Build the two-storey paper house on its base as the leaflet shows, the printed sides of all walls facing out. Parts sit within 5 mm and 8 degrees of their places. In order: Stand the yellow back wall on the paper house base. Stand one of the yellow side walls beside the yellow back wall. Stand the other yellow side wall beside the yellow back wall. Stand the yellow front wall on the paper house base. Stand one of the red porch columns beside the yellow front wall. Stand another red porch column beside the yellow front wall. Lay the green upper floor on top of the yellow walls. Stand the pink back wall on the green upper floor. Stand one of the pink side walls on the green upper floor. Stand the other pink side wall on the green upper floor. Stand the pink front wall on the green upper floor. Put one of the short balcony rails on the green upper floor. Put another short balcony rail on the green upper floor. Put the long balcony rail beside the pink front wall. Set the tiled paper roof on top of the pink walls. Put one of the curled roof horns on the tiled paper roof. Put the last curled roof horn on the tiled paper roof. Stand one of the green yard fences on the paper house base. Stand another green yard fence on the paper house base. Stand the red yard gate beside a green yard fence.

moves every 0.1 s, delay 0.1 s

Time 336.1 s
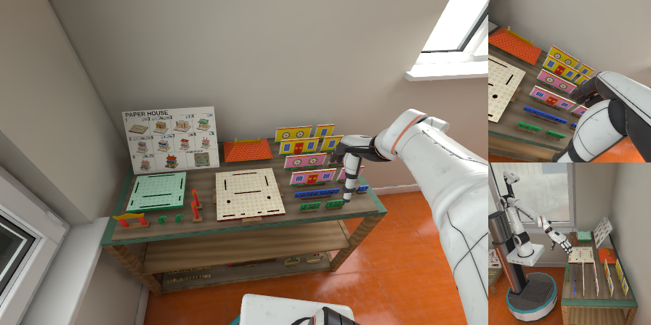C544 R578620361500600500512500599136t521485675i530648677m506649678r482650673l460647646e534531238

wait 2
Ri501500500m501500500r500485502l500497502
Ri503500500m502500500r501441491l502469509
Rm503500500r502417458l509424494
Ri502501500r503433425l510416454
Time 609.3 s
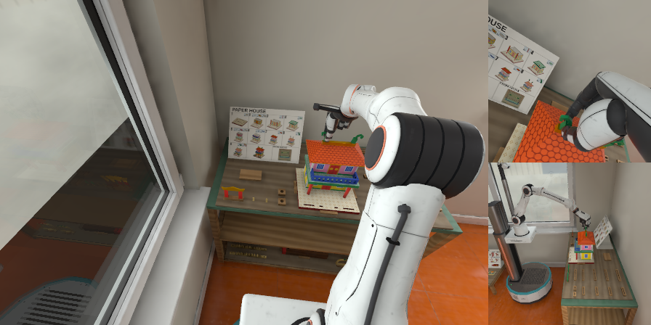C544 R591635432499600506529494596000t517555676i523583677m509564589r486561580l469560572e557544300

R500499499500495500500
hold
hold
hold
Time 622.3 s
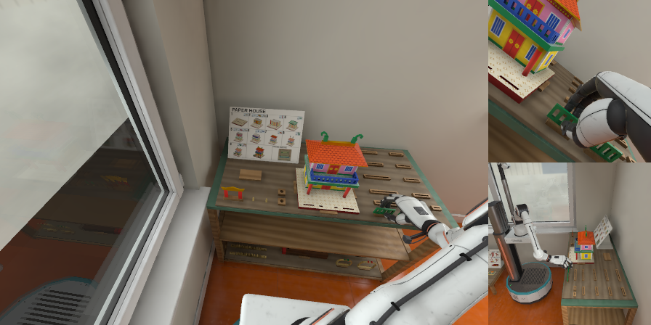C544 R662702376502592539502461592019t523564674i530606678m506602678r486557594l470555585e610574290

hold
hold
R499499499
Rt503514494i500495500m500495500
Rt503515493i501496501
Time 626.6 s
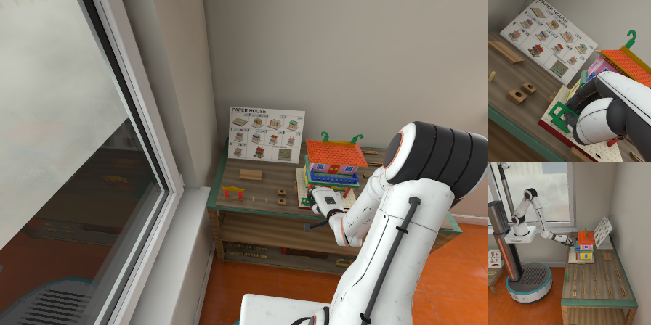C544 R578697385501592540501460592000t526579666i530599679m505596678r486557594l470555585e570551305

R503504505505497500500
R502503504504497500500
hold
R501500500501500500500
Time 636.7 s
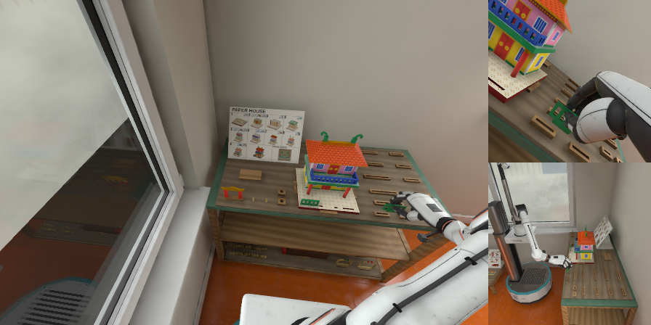C544 R666695375500592540500460592000t527580667i530601679m505597677r486557594l470555585e611574288

R441493505501502502500
R440495504500502502500
R441500503
R443504503
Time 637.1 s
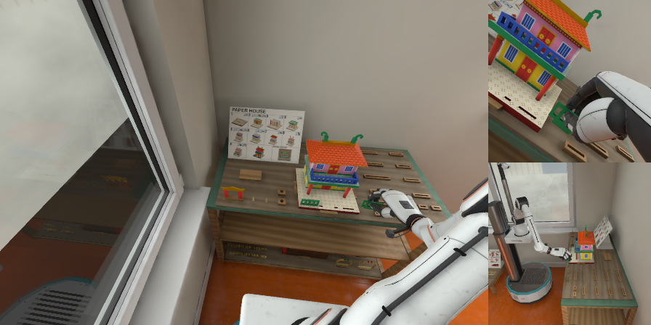C544 R641693378501591541504459591000t527580667i530601679m505597677r486557594l470555585e600562291

R456506503499499500500
R470507502499498500500
R484505501
hold
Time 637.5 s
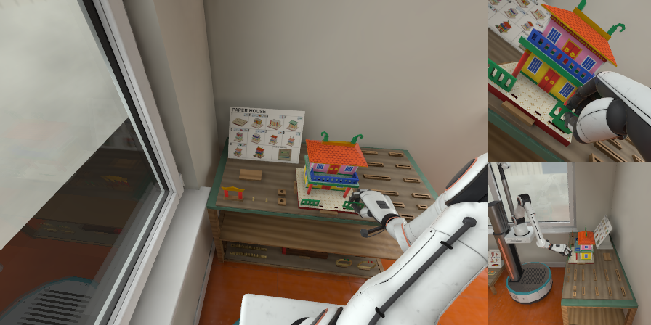C544 R624696379501592539502461592000t527580667i530601679m505597677r486557594l470555585e593557294

hold
hold
hold
R501500501501498501500
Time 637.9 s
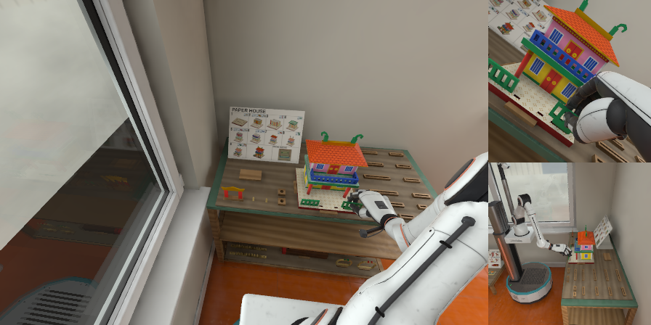C544 R624696379500592539502461592000t527580667i530601679m505597677r486557594l470555585e593558295

R502501502502496501500
R503502503504495501500
R503503504505494501500
R503503503504495501500
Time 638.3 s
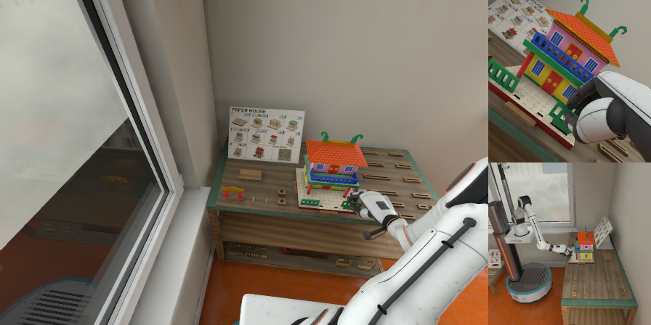C544 R624697381496590543497457590000t527580667i530601679m505597677r486557594l470555585e596561295

R501501501502497501500
R500500500
hold
hold
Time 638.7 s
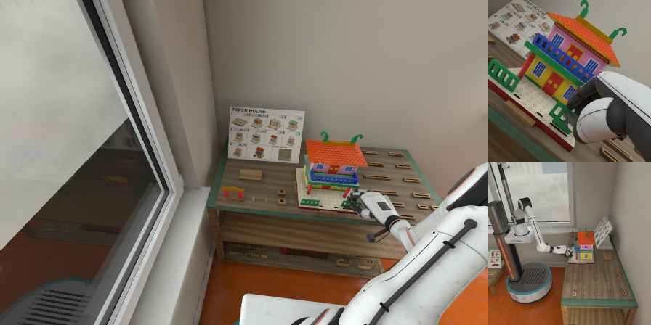C544 R625698382494589545493455589000t527580667i530601679m505597677r486557594l470555585e599564296

hold
R499500499501499500500
R499501500502499499500
R500503500
R499503500
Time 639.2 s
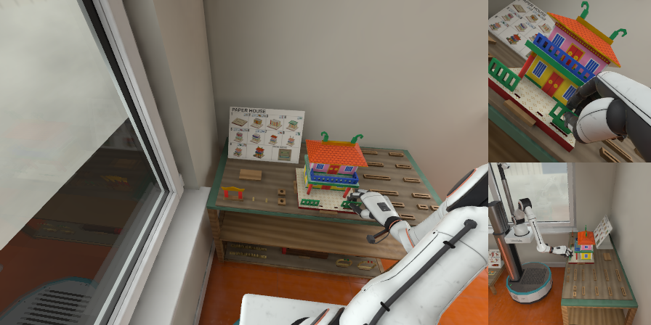C544 R625699382494588547492453588000t527580667i530601679m505597677r486557594l470555585e599565296

R499503499
R499502499
R499503499
R499505499
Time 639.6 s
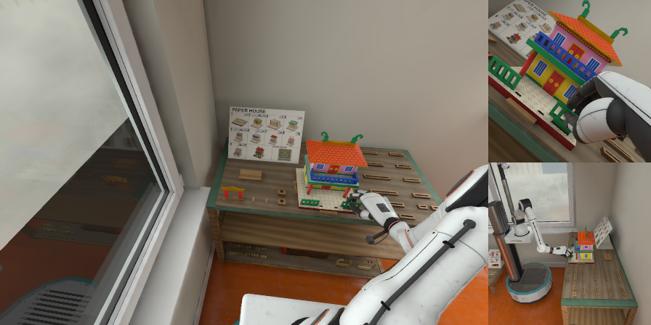C544 R625700382494588547492453588000t527581666i530601680m505597677r486557594l470555585e600566297

R499498499
hold
Rt499496501m501500501
Rt498494502
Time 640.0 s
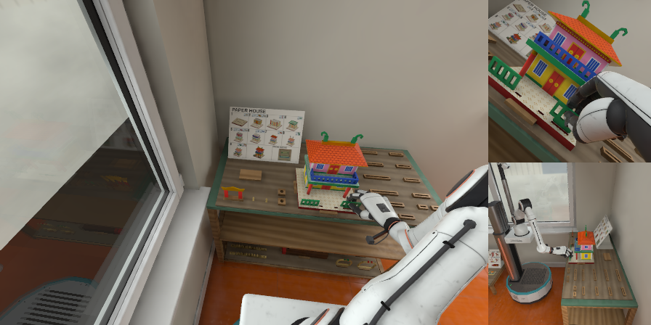C544 R625700382494588547492453588000t527582666i531602680m505597678r486557594l470555585e600566296

Rt498493503m502499501
Rt498495502m501498500
R499498500t499500501m500497499
R499494500499501500500t500505499i500498500m499499499
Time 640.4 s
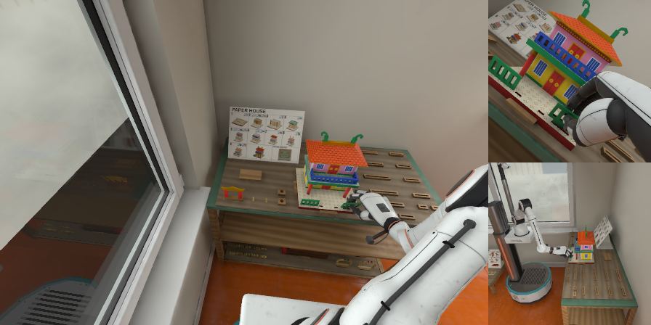C544 R625700382494588547492453588002t525574669i530597679m507597679r486557594l470555585e600566297

R498492500497503500500t501508498i500498500m499500499
R498494500494505500500t502510496i500497500m498501499
R498497500494506500500t502511495m498501499
R498499500495505500500t503511493m499499499
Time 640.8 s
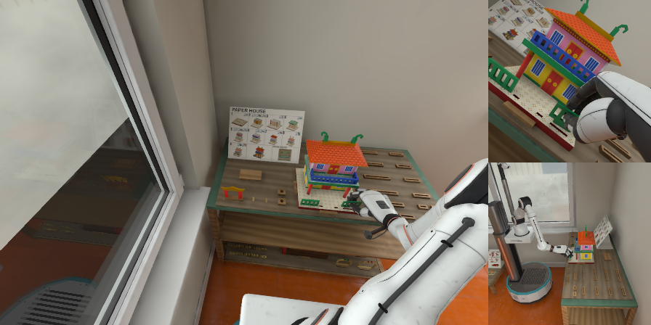C544 R625698382496591541498458591000t525578669i531599680m505598678r486557594l470555585e597562296

R499499500497503500500m501497499
Rt503507494m502495500
hold
R499499499
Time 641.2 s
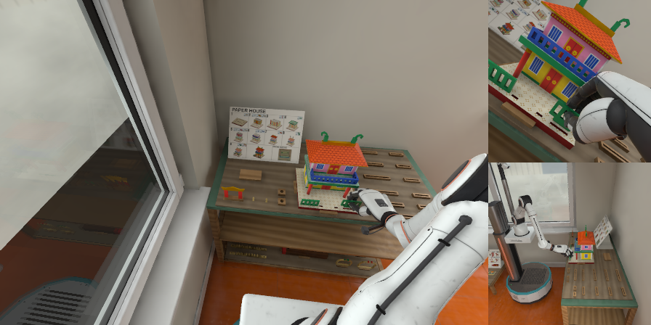C544 R625698382497592538501462592000t528580666i531600680m506597678r486557594l470555585e594560296

hold
R499500499
R500502498501499498500
R501504498502498497500
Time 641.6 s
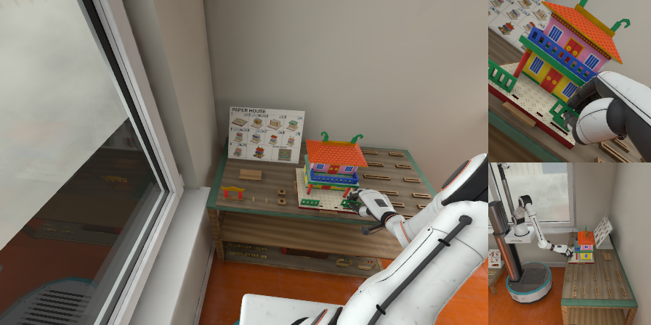C544 R625698382497592538501462592000t528580666i531600680m506596678r486557594l470555585e594560297

R501504498502498498500
R500504499502499499500
R500503499
R499502500
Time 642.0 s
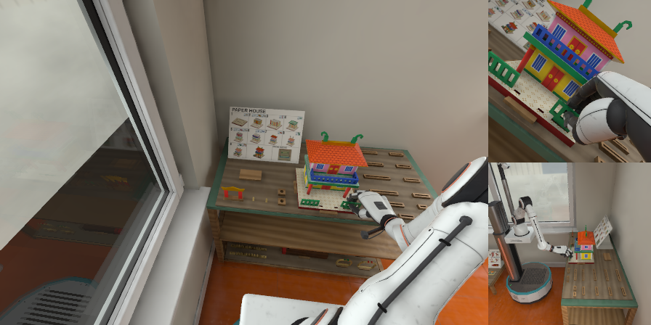C544 R625700381499591541498459591000t528580666i531600680m506596678r486557594l470555585e596562297

R499502500
R499504499
R500504499
R499504499
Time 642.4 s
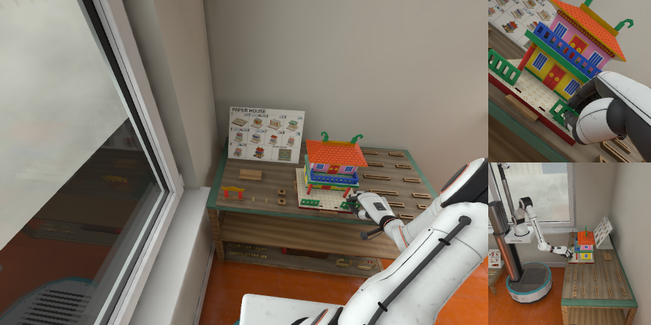C544 R625702382499591541498459591000t528580665i531600680m506597678r486557594l470555585e597563298

R499505500
hold
hold
R499499499
